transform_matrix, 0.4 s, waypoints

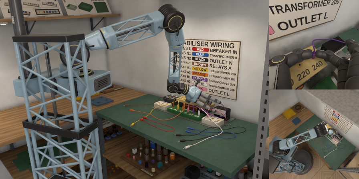R 723 -510 935, 48 -73 -49, -82 -56 3, 5, tips 0 -16 157, 30 95 176, 0 13 160, -30 97 176. Camera -857 -792 1505, 85 45 -29, 45 -89 -5
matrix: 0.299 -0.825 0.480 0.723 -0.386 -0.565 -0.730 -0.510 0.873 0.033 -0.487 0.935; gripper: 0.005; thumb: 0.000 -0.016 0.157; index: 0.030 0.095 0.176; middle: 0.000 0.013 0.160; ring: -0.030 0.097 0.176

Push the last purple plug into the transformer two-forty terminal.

matrix: 0.290 -0.824 0.487 0.723 -0.389 -0.566 -0.727 -0.510 0.875 0.021 -0.484 0.937; gripper: 0.007; thumb: 0.000 -0.018 0.157; index: 0.030 0.096 0.176; ring: -0.030 0.096 0.176
